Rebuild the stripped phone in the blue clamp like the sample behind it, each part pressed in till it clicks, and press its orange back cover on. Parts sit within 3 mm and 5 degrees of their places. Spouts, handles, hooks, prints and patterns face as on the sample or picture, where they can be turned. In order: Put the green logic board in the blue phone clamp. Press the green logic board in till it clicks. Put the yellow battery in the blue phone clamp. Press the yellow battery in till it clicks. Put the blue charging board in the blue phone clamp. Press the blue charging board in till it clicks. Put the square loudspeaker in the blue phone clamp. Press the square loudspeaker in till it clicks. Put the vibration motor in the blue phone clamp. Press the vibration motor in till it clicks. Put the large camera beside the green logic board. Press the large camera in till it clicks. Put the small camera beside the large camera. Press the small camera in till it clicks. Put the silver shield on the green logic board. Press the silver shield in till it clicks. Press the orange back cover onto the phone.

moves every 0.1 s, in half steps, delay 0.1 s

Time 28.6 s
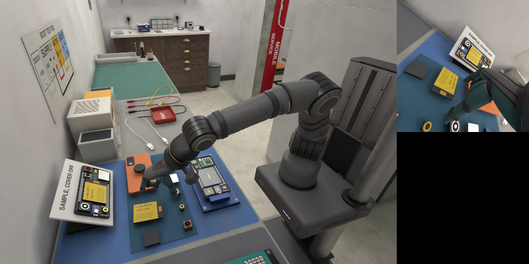C532 R470613349500600500400500499055t513493604i513585605m506536563e569553379

R470514469498458500500
R482512483500470500500
R491510493500480502500
hold
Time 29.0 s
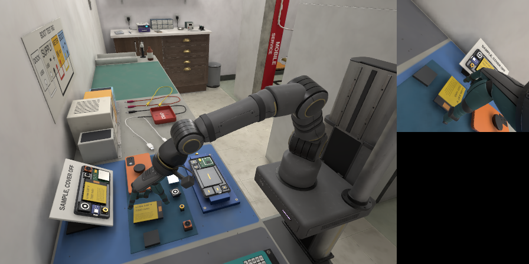C532 R466615345500600500402500479055t513493604i513585605m506536563e564555380

hold
R500500500498498500500
hold
hold
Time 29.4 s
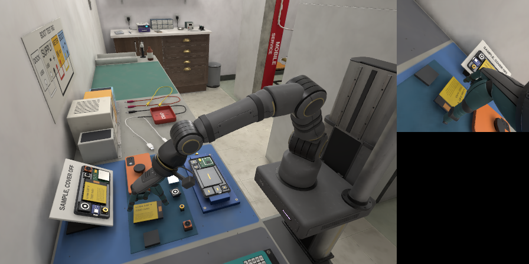C532 R466615345500600500403500477055t513493604i513585605m506536563e563555381

hold
R498504500
R498510498
R499516496
R501516496
